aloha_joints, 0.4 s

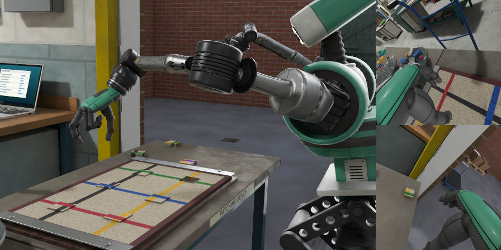R joints 108 73 -69 111 -110 93 -128, 522 -342 1077, 2 -1 -100, 95 -33 2, 96, tips 15 -12 123, 21 106 124, 4 106 125, -13 107 122, -28 104 102. L joints 130 51 -117 90 69 -84 87, 618 349 985, 1 2 -100, -64 -77 -2, 62, tips 15 -9 124, 24 -85 126, 7 -85 126, -9 -40 66, -21 -39 59. Torso joints 190. Base. Camera -76 1253 1248, 41 -89 -20, -90 -43 2
[2.266, 0.897, -2.040, 1.569, 1.205, -1.461, 1.522, 0.64, 0.015, -0.009, 0.124, 0.024, -0.085, 0.126, 0.007, -0.085, 0.126, -0.009, -0.040, 0.066, -0.021, -0.039, 0.059, 1.878, 1.277, -1.199, 1.939, -1.918, 1.625, -2.238, 1.00, 0.015, -0.012, 0.123, 0.021, 0.106, 0.124, 0.004, 0.106, 0.125, -0.013, 0.107, 0.122, -0.028, 0.104, 0.102, 0.190, 0.000, 0.000, 0.000]

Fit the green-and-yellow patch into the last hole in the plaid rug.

[2.264, 0.899, -2.039, 1.569, 1.205, -1.454, 1.514, 0.64, 0.015, -0.008, 0.124, 0.024, -0.085, 0.126, 0.007, -0.086, 0.126, -0.009, -0.040, 0.065, -0.021, -0.039, 0.059, 1.879, 1.275, -1.199, 1.938, -1.919, 1.626, -2.237, 1.00, 0.015, -0.012, 0.123, 0.021, 0.106, 0.124, 0.004, 0.106, 0.125, -0.013, 0.107, 0.122, -0.028, 0.104, 0.102, 0.190, -0.002, -0.047, 0.207]
